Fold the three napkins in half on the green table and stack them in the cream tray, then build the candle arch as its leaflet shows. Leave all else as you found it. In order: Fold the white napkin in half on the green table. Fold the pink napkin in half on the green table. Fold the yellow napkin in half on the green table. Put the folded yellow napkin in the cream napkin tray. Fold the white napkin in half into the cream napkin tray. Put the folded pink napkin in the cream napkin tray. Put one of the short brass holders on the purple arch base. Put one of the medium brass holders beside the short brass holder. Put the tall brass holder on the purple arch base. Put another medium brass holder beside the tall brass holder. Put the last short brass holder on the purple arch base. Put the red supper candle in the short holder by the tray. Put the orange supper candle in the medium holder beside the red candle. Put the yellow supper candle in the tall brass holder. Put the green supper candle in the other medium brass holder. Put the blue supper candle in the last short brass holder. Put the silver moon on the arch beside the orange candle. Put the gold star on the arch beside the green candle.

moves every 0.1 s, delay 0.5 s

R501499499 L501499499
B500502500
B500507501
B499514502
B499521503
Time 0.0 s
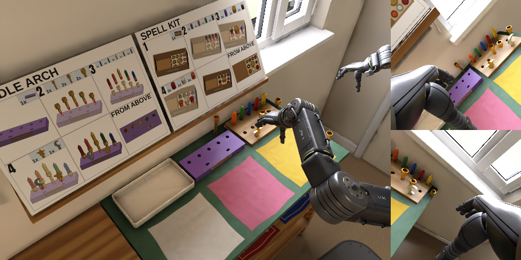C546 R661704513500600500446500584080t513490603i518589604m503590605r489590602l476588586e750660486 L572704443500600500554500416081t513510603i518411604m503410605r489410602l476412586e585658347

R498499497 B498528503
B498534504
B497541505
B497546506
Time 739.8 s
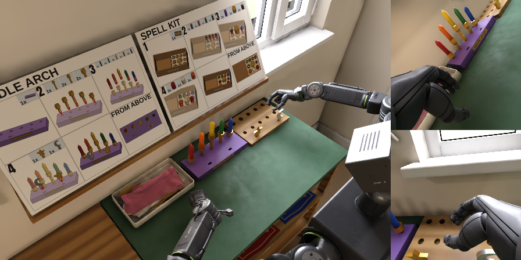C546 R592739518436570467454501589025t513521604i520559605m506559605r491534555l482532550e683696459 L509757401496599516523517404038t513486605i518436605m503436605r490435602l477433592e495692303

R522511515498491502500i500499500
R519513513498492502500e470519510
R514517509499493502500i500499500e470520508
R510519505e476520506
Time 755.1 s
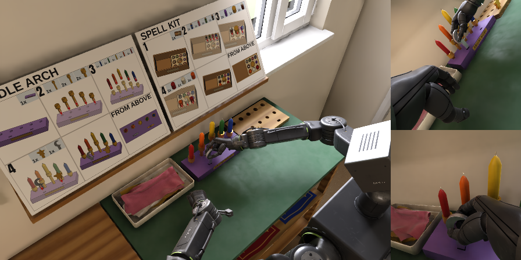C546 R518751455436564457437490577003t513533603i519550605m505549605r491536547l482535543e636722462 L509757401496599516523517404038t513486605i518436605m503436605r490435602l477433592e495692303

R501504500
R501504500
R501504500
R502504500
R502504500
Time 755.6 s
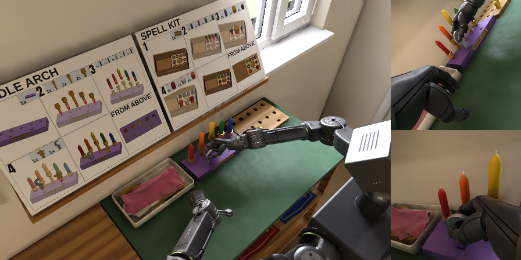C546 R518752455436564457437490577003t512533603i519549605m505549605r491536547l482535543e636722461 L509757401496599516523517404038t513486605i518436605m503436605r490435602l477433592e495692303

R501504500
R501504499
R501504499
R501504499
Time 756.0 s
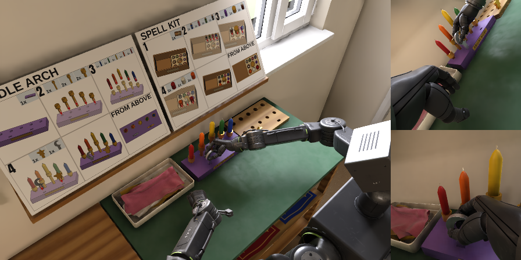C546 R518754455436564456437490577003t512533603i519549605m505549605r491536547l482535543e636723461 L509757401496599516523517404038t513486605i518436605m503436605r490435602l477433592e495692303

R501504500
R501504500
R501504500
R501504499
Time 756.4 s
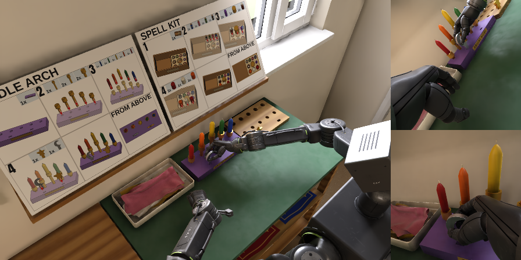C546 R518755455436564457437490577003t512533603i519549605m505549605r491536547l482535543e636724461 L509757401496599516523517404038t513486605i518436605m503436605r490435602l477433592e495692303

hold
R501503500
R501499500
hold
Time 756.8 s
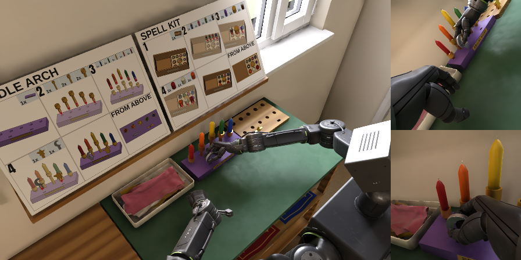C546 R518757455436564457437490577003t512533603i519549605m505549605r491536547l482535543e636725460 L509757401496599516523517404038t513486605i518436605m503436605r490435602l477433592e495692303

hold
hold
hold
hold
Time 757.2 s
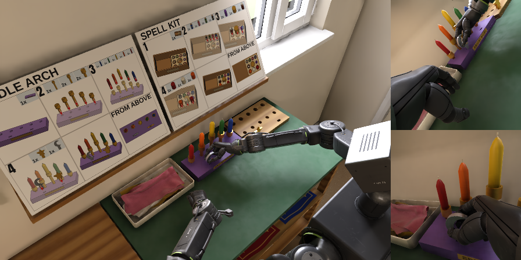C546 R518757455436564457437489577003t513533603i519550605m505549605r491536547l482535543e636726460 L509757401496599516523517404038t513486605i518436605m503436605r490435602l477433592e495692303

Rt500506498i500496499m500497499
Rt500501500i500499500m500499500
Rt500499500i500501500m500501500
Rt500499500i500502500m500502500
Rt500499500
hold
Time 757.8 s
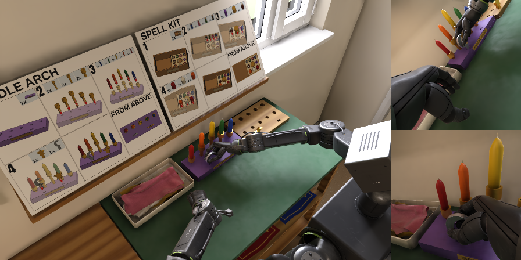C546 R518757455436564457437490577003t513533603i519550605m505549605r491536547l482535543e636725460 L509757401496599516523517404038t513486605i518436605m503436605r490435602l477433592e495692303

Rt500497500i499502500m500502500
hold
Rt500496500i500501500m500502500r500499503l500498502
Rt500496501l500498505
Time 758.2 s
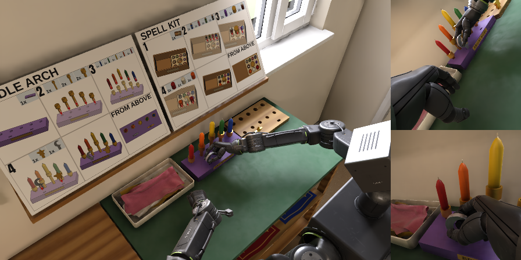C546 R518757455436564457437490577007t513531604i519552605m505551605r491536547l482535543e636725460 L509757401496599516523517404038t513486605i518436605m503436605r490435602l477433592e495692303

Rm500501500r500498504l500499503
Rr500499504l500500502
R503495501t500499500i501501500r500499504l501500501
R508485505r500500504
